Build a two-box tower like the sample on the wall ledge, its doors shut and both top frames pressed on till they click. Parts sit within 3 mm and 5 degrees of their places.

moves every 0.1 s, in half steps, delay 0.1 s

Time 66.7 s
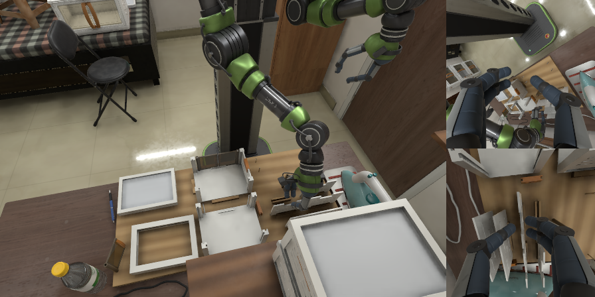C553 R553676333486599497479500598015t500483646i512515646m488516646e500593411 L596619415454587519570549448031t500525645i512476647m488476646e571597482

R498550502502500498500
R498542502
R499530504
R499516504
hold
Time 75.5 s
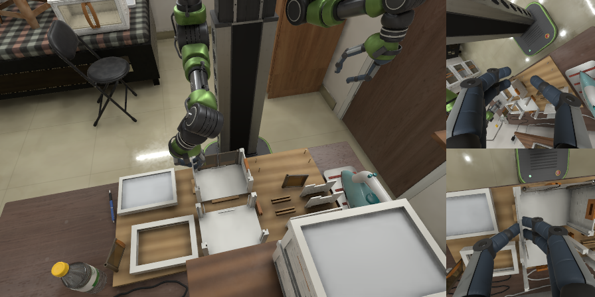C553 R473665359505599516598492519000t500493644i512507646m488508646e475600439 L596619415454587519570549448031t500525645i512476647m488476646e571597482

R500566502
R500576502
R500572502
R498562502
R498544502
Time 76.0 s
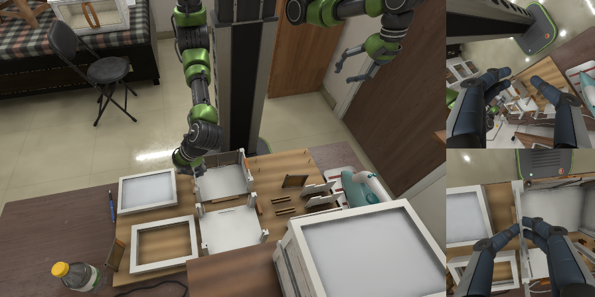C553 R473680359505599516598492519000t500493644i512507646m488508646e475600436 L596619415454587519570549448031t500525645i512476647m488476646e571597482

R498528502
R500514502
Rt500522487i500478487m500478488
Rt500508497i500492497m500492497
Rt500499500i500501500m500501500
Rt500498500i500502500m500502500
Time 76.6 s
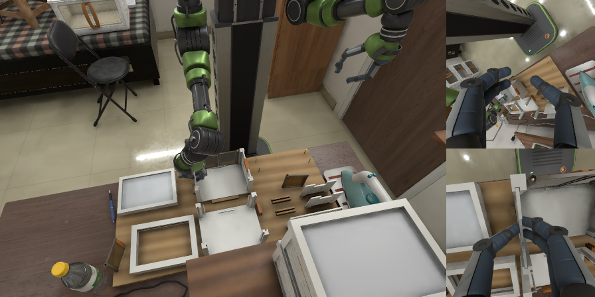C553 R473685359505599516598492519000t500492645i512508646m488508646e475600434 L596619415454587519570549448031t500525645i512476647m488476646e571597482

Rt500497500i500503500m500503500
Rt500497500i500503500m500503500
hold
Rt500498500i500502500
Rt500497500m500501500
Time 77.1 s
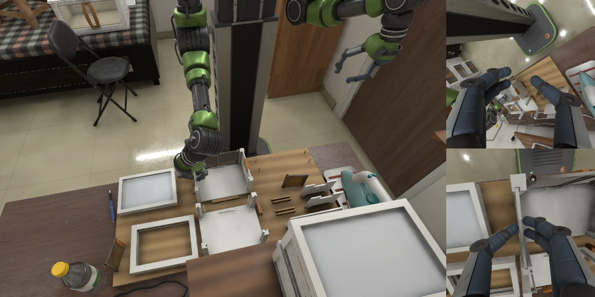C553 R473685359505599516598492519007t500488645i512512646m488512646e475600434 L596619415454587519570549448031t500525645i512476647m488476646e571597482

Ri500501500m500501500
Ri500501500m500501500
Ri500501500m500501500
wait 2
R500478502t500499500i500501500m500501500
R500454502t500495500i500505500m500505500
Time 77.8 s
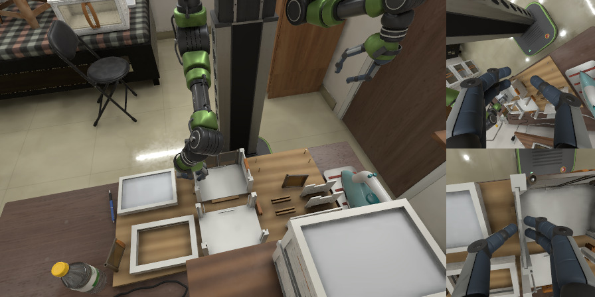C553 R473685359505599516598492519011t500486645i512514646m488513646e475600434 L596619415454587519570549448031t500525645i512476647m488476646e571597482

R500434500t500486500i500513500m500513500
R500426500t500479500i500521500m500521500
R500412500t500479500i500521500m500521500
R498404502t500486500
R498410502
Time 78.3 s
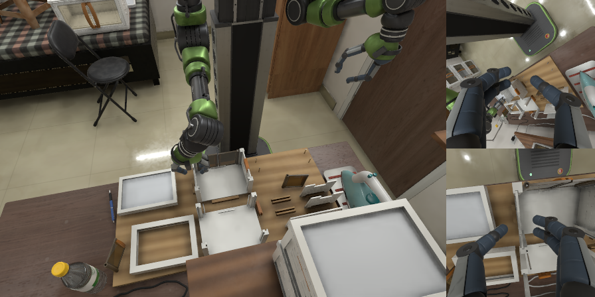C553 R473673359505599516598492519041t500470645i512528647m488528647e475600438 L596619415454587519570549448031t500525645i512476647m488476646e571597482

R501426504
R501454504
hold
hold
hold
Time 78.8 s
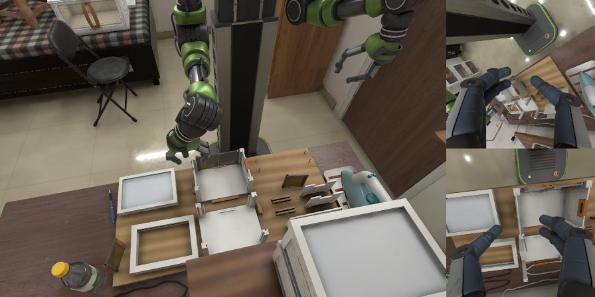C553 R473657359505599516598492519061t500460645i512539646m488538646e474600439 L596619415454587519570549448031t500525645i512476647m488476646e571597482

hold
R500506502e500506500 L500506502e500506500
R500518502e500518500 L500518502e500518500
R500532502e500534500 L498534502e500534500
R498546502e500546500 L498548502e500544502
R498558502e500550500 L498560502e499550506
